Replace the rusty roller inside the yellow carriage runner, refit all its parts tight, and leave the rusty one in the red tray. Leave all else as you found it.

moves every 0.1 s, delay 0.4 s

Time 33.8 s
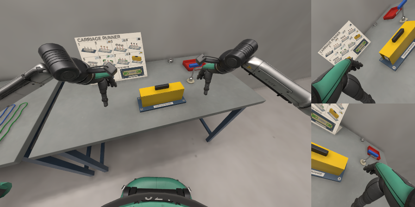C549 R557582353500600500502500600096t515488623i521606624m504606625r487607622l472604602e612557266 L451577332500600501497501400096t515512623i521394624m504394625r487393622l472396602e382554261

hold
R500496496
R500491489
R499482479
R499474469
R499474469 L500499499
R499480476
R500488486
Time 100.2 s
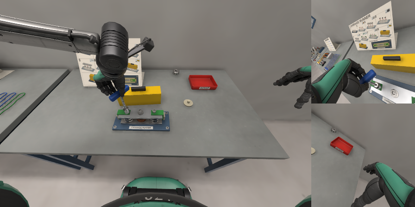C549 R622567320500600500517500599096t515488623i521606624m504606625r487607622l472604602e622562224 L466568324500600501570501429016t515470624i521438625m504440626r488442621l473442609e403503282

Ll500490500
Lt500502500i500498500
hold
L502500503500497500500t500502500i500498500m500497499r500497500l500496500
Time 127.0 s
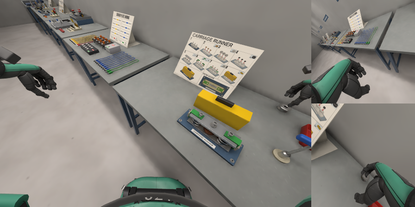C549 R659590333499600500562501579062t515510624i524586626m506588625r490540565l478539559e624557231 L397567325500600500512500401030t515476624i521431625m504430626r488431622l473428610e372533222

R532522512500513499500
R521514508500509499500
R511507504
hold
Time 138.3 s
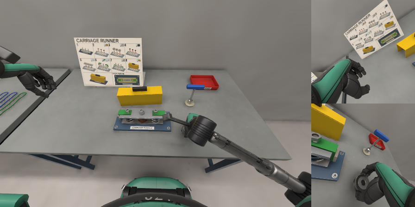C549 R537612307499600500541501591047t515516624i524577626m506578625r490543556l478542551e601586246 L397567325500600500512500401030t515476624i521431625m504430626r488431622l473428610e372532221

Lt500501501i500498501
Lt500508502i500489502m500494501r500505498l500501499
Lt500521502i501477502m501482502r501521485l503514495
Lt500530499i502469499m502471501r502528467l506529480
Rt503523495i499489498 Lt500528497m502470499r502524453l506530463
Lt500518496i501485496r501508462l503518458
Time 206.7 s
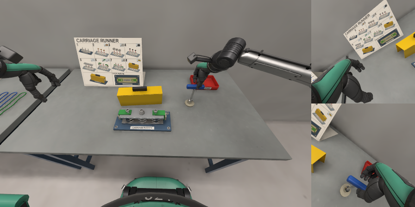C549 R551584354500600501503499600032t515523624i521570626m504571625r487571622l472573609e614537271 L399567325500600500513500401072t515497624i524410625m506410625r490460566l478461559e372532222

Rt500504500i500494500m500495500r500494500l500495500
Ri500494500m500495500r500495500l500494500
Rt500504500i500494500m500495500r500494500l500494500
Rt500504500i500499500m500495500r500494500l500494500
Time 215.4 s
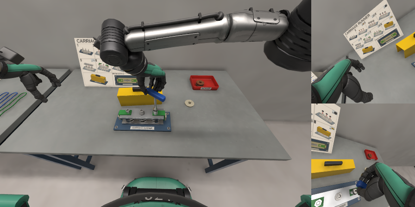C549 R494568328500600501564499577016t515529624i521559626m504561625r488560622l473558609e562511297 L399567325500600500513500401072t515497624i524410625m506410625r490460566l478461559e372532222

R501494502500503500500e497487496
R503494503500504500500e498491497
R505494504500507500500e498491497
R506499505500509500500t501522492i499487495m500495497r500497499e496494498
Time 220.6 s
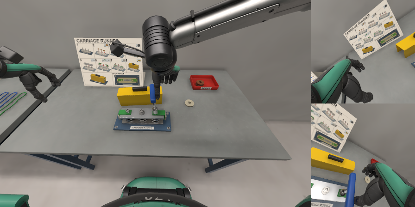C549 R501566328501600501524498597077t513501625i521593626m504593625r488594622l473595607e576492285 L399567325500600500513500401072t515497624i524410625m506410625r490460566l478461559e372532222

R507500527500485501500
R517500521501485501500
R522500509501485501500t501502501
R523500496501485500500e532503488
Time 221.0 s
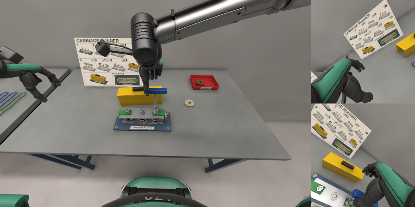C549 R493567337501600501502499600080t514498624i521593626m504593625r488594622l473595607e572496289 L399567325500600500513500401072t515497624i524410625m506410625r490460566l478461559e372532222

R519500483501485500500e530502486
R511499474500485500500t499501500e526501486
R498500470500485500500t498500500e516501491
R486500470500485500500e505500497
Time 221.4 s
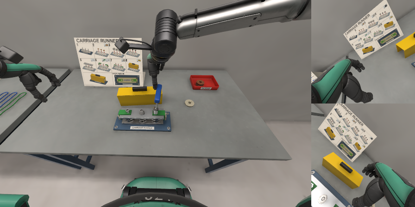C549 R500567341500600501479499598079t517499624i521593626m504593625r488594622l473595607e584499286 L399567325500600500513500401072t515497624i524410625m506410625r490460566l478461559e372532222

R475500476499485500500e493499504
R468500484499485500500t500498500e484499509
R466501497499485500500
R469500509500485500500
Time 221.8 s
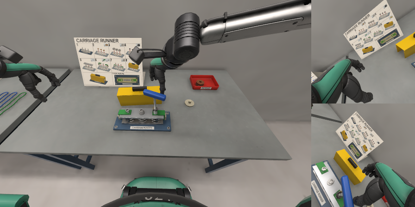C549 R500567330500600502458498591077t514501625i521593626m504593625r488594622l473595607e591500282 L399567325500600500513500401072t515497624i524410625m506410625r490460566l478461559e372532222

R478500519500485500500
R488500524500485501500t502501500
R502500524500486501500t501501499
R513500520501486501500
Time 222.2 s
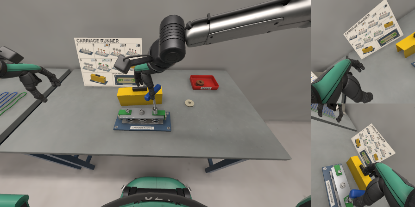C549 R487567328501600501438500579080t514498625i521593626m504593625r488594622l473595607e584501287 L399567325500600500513500401072t515497624i524410625m506410625r490460566l478461559e372532222

R522500510501485501500t500501499e519512496
R527500498500485500500t499501500
R524500484500485500500
R518501475500485500500
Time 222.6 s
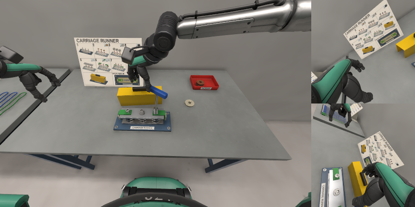C549 R486567337500600500423500563079t516499624i521593626m504593625r488594622l473595607e584507290 L399567325500600500513500401072t515497624i524410625m506410625r490460566l478461559e372532222

R509500471500484499500t499499500
R500500471500484499500t499502500i500499500m500497500r500499500l500498501
R496500476500485500500t500505501m500499500r500497500
R495500482499485500500t501513501i500496501m500497500r500495500l500496502e502503501
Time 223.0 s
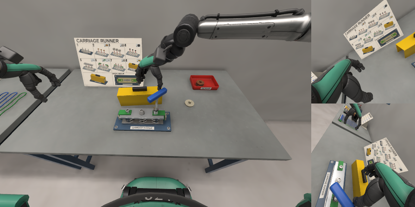C549 R496568332500600501410500545077t515501624i521593626m504593625r488594622l473595607e594512286 L399567325500600500513500401072t515497624i524410625m506410625r490460566l478461559e372532222

R497500486499485500500t502521500i500490501m500495500r500495500l500496501e499504502
R498500488500485500500t502521499i500490501l500497501
R498500489500485500500t503522497i500490499m500495499
R497500490499485500500t502514498
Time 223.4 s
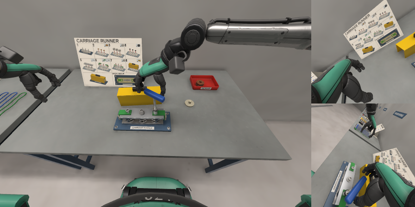C549 R495568321500600501403500523071t514505625i521592626m504591625r488591622l473593608e597514285 L399567325500600500513500401072t515497624i524410625m506410625r490460566l478461559e372532222

R497499491499486500500t503518496i500490498m500490499r500498500l500498500
R497499492500487500500t502491501i500500499m500494501r500492500l500492500
R497500495500491500500t502488501i500501500
R499500500500497500500t501487501i500502501m500497501r500492500l499495500
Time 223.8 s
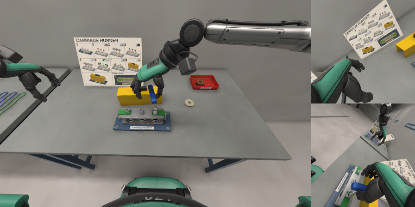C550 R495568317500600501400500503047t513521624i521581626m504586625r488588622l473590609e596517286 L399567325500600500513500401072t515497624i524410625m506410625r490460566l478461559e372532222

R509500505500505500500t500496500l500497500
R517501509500510500500t500503500i500497500l500497500
R516501517500513500500t500505500i500496500m500497500r500496500l500495500e510496492
R510501522500514500500t500505500e504495496
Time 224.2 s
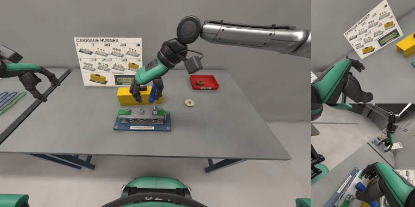C549 R494568315500600501401500487050t516513625i521579625m504579626r488580622l473582609e595520288 L399567325500600500513500401072t515497624i524410625m506410625r490460566l478461559e372532222

R504500516500510500500i500497500l500498500e500496499
Rt500512498i500493499m500496499
Rt500502500i500499500m500499500
R500500499i500502500m500501500
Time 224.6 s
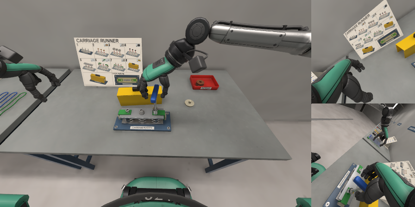C549 R499568320500600501400500502044t516516625i521575626m504576626r488576622l473578609e598520285 L399567325500600500513500401072t515497624i524410625m506410625r490460566l478461559e372532222

Rm500502500
hold
hold
hold
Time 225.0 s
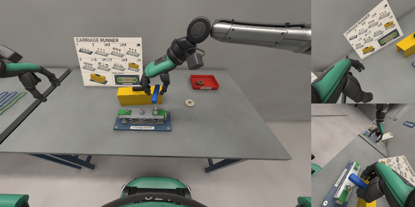C550 R500568323500600500400500508036t516522624i521572625m504573625r488575622l473577609e599518285 L399567325500600500513500401072t515497624i524410625m506410625r490460566l478461559e372532222

hold
R500501500500502500500t500503500i500499500r500498499l500498500
R499501500499504500500t500508499i500496500m500499500
R499501500499505499500t500502500i500499500m499500500
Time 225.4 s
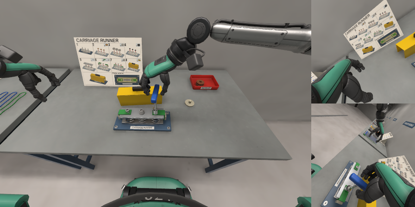C550 R500568323500600500400500508039t515520625i521574626m504574625r488575622l473577609e599518285 L399567325500600500513500401072t515497624i524410625m506410625r490460566l478461559e372532222

R499500500500505499500t499502500i500497500m500498500r500498500l500497500
Rt499502500i500495500m500495500r500496500l500495500
Rl500495500
Rt500502500m500495500r500496500
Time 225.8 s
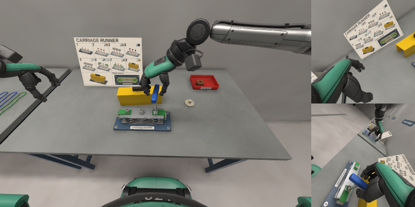C549 R500569323501600500401501513033t516525624i521572626m504574625r488573621l473575609e598518285 L399567325500600500513500401072t515497624i524410625m506410625r490460566l478461559e372532222

Rt501502500m499500500
R500500500t501510498i500495499m500498500
Rt500503500i500497500m500496500r500497500l500497500
Rt500503500i500495500r500496500l500495500
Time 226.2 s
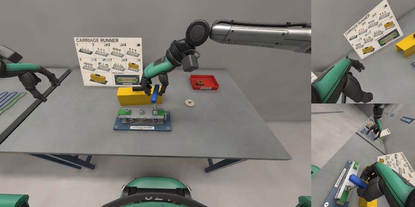C549 R499569323501600500401501515027t515527624i521567626m504569625r488569621l473570609e599517284 L399567325500600500513500401072t515497624i524410625m506410625r490460566l478461559e372532222

Rt500496501i500501500m500495500r500496500
Rm500495500r500496500l500495500
Rt500498500r500496500l500495500
Rm500495500r500496500l500495500
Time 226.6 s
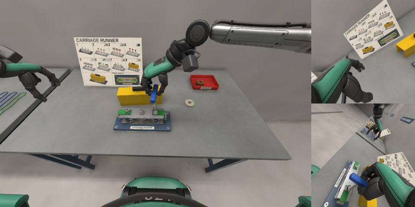C549 R499569323501600500401501515019t515530624i521564625m504566625r488566621l473568609e599517284 L399567325500600500513500401072t515497624i524410625m506410625r490460566l478461559e372532222

Rm500495500r500496500l500495500
Rm500498500r500496500l500495500
Rt501512497i500495499m500499499r500498500l499500500
Rt502523493i500490497m500497498
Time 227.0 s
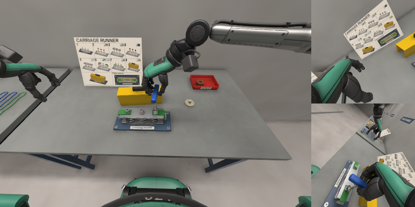C550 R499569323501600500401501515021t515527624i521566625m504561625r488561621l473561609e599517284 L399567325500600500513500401072t515497624i524410625m506410625r490460566l478461559e372532222

R500500500500503500500t503530489i499486496m500494497r500497499l500502500
R500499500500515500500t502525490m501491496r500495498
R500499500500527500500t501525491i499487496m501490496l500499500
R500499499500533501500r501495498e502475490
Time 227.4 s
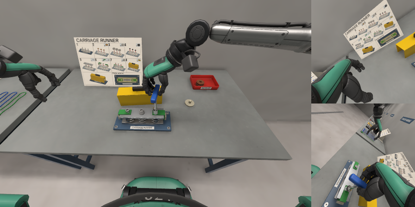C549 R499569323501600500401501515016t516531624i521563625m504560626r488559622l472559609e599517284 L399567325500600500513500401072t515497624i524410625m506410625r490460566l478461559e372532222

R499498499500535501500i500488496
R499498499500536500500t503526490i500490497l501498500
R499498500500535500500
R499498500500533500500t506528489i500494498
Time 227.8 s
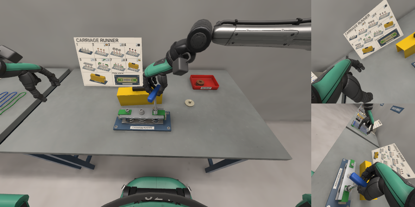C549 R500569323501600500411501546014t514531624i520561624m504560626r487560622l472559609e599511282 L399567325500600500513500401072t515497624i524410625m506410625r490460566l478461559e372532222

R500498499500531501500
R500499499500531501500t510530489i500497499m500492496l499495499e480487506
R500499499499529500500i500498499
R500499498499519500500t513531488i500500499r500489496l497495499
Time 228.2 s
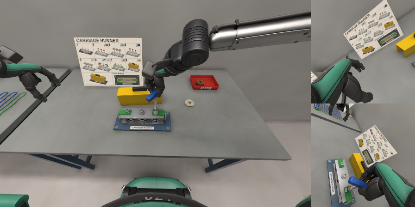C550 R499568323500600500444500583015t510528624i521557624m504560626r488562623l473563610e595503281 L399567325500600500513500401072t515497624i524410625m506410625r490460566l478461559e372532222

Rt516531489i499495498m500493497r500488495
Rt518532488
R502500497t519532489
R501500498499502500500t515525493i500498499m500494497r500491497l501495499
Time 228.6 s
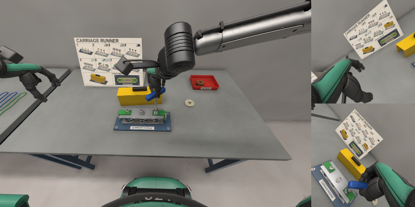C549 R499568324500600502474498597015t506527624i521555623m504560626r488566624l473566610e588499283 L399567325500600500513500401072t515497624i524410625m506410625r490460566l478461559e372532222

R501500498499495500500t505508499i500499500m500497499r500496499l502502500
R501500498498486500500t499499500i500500499m500499500r500499500l502505501e511505496
R501501499499481500500t499498500i500501500m500501500r500501500l502506501
R501501499500479500500t499498500i500501500m500502500r500503500l502505500
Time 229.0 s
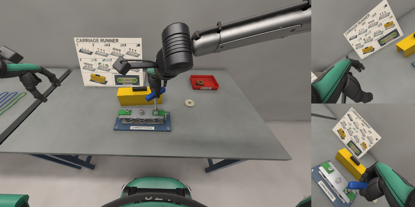C549 R499568324500600502474498597015t507527624i520554622m504561626r488567623l469561610e588499283 L399567325500600500513500401072t515497624i524410625m506410625r490460566l478461559e372532222

R500502500499479500500t500497500i500502500m500503500r500504500l502503500
R500502500499480500500t501495500i500506501m500507500r500505500l502506499
R500500501500487501500t505497500i500512502r500502499l501507499e507504497
R500499500t508509500i501505503m500494499r499492498l501493499
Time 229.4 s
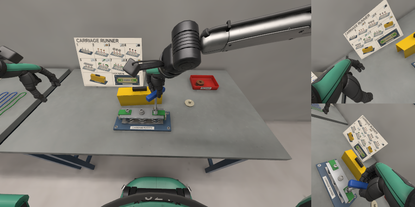C549 R499568323500600501450499587019t506525624i520556623m504562626r488568623l470566610e594502282 L399567325500600500513500401072t515497624i524410625m506410625r490460566l478461559e372532222

Rt507510500m500493499l501494500
hold
Rt502501500i500494500m500499500r500495500l501495500
Ri500493500r500495500l500494500
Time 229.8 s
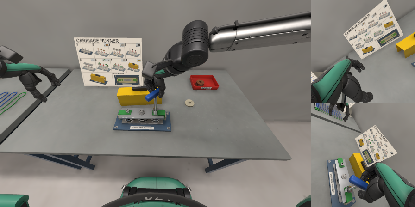C549 R499569323500600500434500575030t509522624i520565624m504568626r488572623l472572609e596504281 L399567325500600500513500401072t515497624i524410625m506410625r490460566l478461559e372532222

Rr500495500
Rt501508498i500497499m500498499r500494500l500495500
Rt502521494i499494497m500495498r500499499
Rt503530489i499488495m500493497r501497499
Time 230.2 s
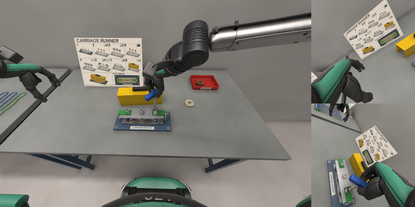C549 R499569323500600500434500576018t514528625i521561626m504562626r487561622l473562610e597504281 L399567325500600500513500401072t515497624i524410625m506410625r490460566l478461559e372532222

Rt503531488i499486494m500493497r501496498
Ri499485494r501496499l501496499
R500498500500498500500m501493497
R499496500500497500500
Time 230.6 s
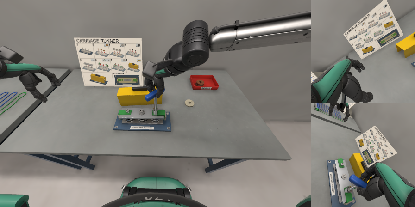C549 R499569323500600500434500575015t515530624i521560626m504560625r487560622l472558610e597504281 L399567325500600500513500401072t515497624i524410625m506410625r490460566l478461559e372532222

R499492500500498500500m501493497l501498499
R500488500
R500484499
R500486499
R500493499
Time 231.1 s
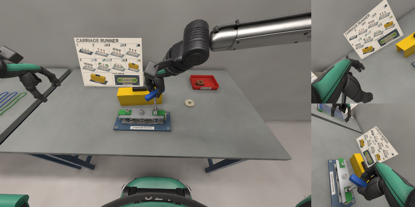C549 R499569323500600500432500574014t515530624i520560625m504560625r488559622l472557610e597505281 L399567325500600500513500401072t515497624i524410625m506410625r490460566l478461559e372532222

R500497500
hold
hold
R485499500500493501500t500528489i500483494r500496499
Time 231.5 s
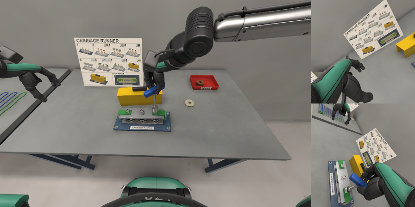C549 R499563323500600500432500573014t516531624i520560626m504560625r488558622l473556609e597503280 L399567325500600500513500401072t515497624i524410625m506410625r490460566l478461559e372532222

R469498500500487501500
R462498501501484501500e474500517
R464498501501485501500
R478498500500491501500
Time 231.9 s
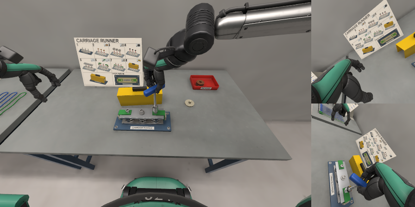C549 R499563323500600500431500573014t516531624i520560626m504560625r488558622l473556609e596503281 L399567325500600500513500401072t515497624i524410625m506410625r490460566l478461559e372532222

R493498499500497501500
hold
hold
hold
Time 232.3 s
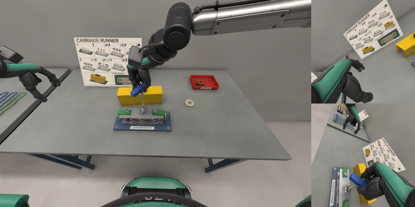C549 R484563323499600500417499556014t516531624i522560626m504560625r487558622l473556609e586504287 L399567325500600500513500401072t515497624i524410625m506410625r490460566l478461559e372532222

hold
Rt499528489r501495498
R500499501
hold
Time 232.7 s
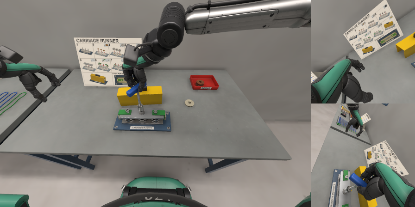C549 R483562323498600500417498555014t516531624i522560626m504560625r487558622l473556609e586504288 L399567325500600500513500401072t515497624i524410625m506410625r490460566l478461559e372532222

hold
hold
R501501499
R502503499501500500500
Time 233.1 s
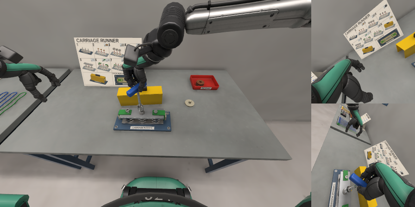C549 R483562324498600500417498555014t516531624i522560626m504560625r488558622l473556609e586504288 L399567325500600500513500401072t515497624i524410625m506410625r490460566l478461559e372532222

R501504499
R500504499
R500502500
hold
Rt498528489
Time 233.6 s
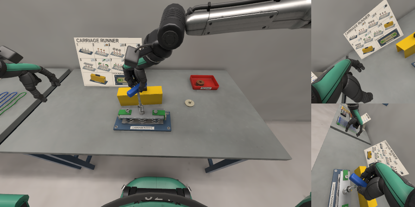C549 R483563323498600501417498555014t516531624i522560626m504560625r488558622l473556609e587505287 L399567325500600500513500401072t515497624i524410625m506410625r490460566l478461559e372532222

hold
hold
hold
hold
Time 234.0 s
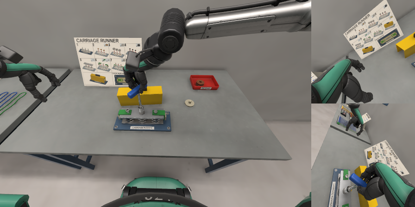C549 R483564323498600501417498555014t516531624i522560626m504560625r488558622l473556609e587505288 L399567325500600500513500401072t515497624i524410625m506410625r490460566l478461559e372532222

R500500500
R500501500
R500503499
R500504499
R500505500
R500503500
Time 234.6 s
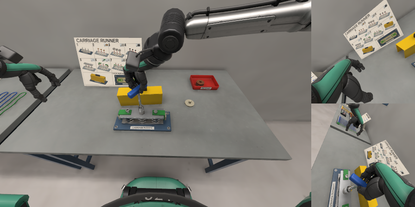C549 R483565324498600501417498555014t515531624i522560626m504560625r488558622l473556609e586505288 L399567325500600500513500401072t515497624i524410625m506410625r490460566l478461559e372532222

hold
hold
hold
hold
